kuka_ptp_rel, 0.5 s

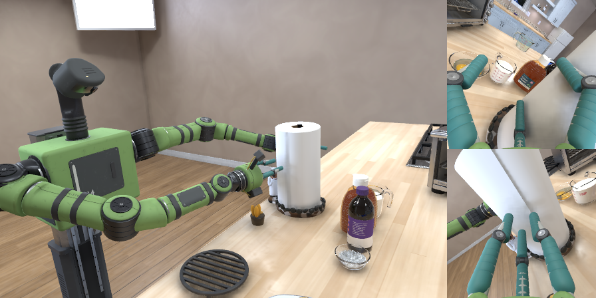R joints 71 -23 -83 55 -160 2 47, 476 416 187, 26 96 0, 96 -26 1, 29. L joints 110 91 -128 63 28 41 -55, 540 634 186, 99 -17 0, -8 -49 87, 101. Torso joints 729. Camera 960 -456 545, -60 75 -28, 79 60 -7

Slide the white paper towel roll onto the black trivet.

R: PTP_REL {A1 0.04, A2 -0.14, A3 -0.07, A4 -0.24, A5 0.05, A6 -0.10, A7 0.02}
L: PTP_REL {A1 0.07, A2 5.18, A3 3.48, A4 12.26, A5 -2.48, A6 -8.37, A7 -1.70}
L: GRIP(102.0)
